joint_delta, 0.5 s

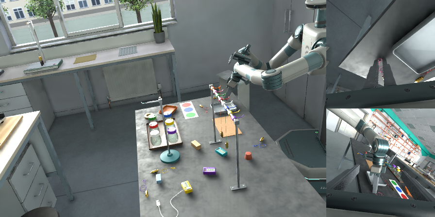R joints 29 24 -17 121 -92 59 -52, 566 -16 202, 25 97 -7, 90 -20 39, 128. L joints 84 37 -93 108 64 -69 -127, 670 122 16, 38 -16 -91, 39 92 0, 13. Torso joints 614. Base. Camera 727 1930 932, 20 -86 -46, -98 -14 -15

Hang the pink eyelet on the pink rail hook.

L576470547433605442473496 B500500500
